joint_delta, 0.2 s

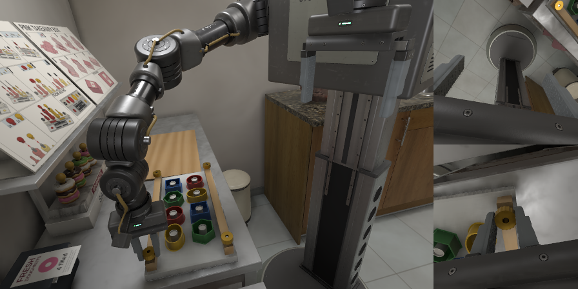R joints 78 1 -115 49 -63 7 -105, 608 -109 66, 0 0 -100, 92 -38 0, 26. L joints 139 17 -115 143 -47 22 -146, 322 138 396, 0 0 -100, 0 -100 0, 110. Torso joints 895. Base. Camera 681 302 506, -52 -73 -44, -79 61 -8

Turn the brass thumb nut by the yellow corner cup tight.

R477504572471459452721496 L500500500501500500501500 B500500500
